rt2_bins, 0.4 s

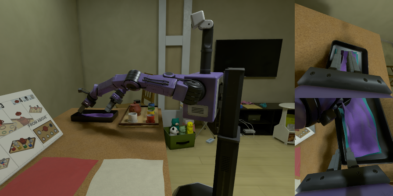R 638 223 80, 39 51 -77, 37 -85 -37, 21. L 814 299 79, 71 14 -69, 39 -90 22, 21. Base. Camera -138 1044 410, 48 -85 -22, -87 -49 -1

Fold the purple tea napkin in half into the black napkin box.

0 128 128 129 128 128 128 198 128 128 129 128 128 128 198 128 128 128
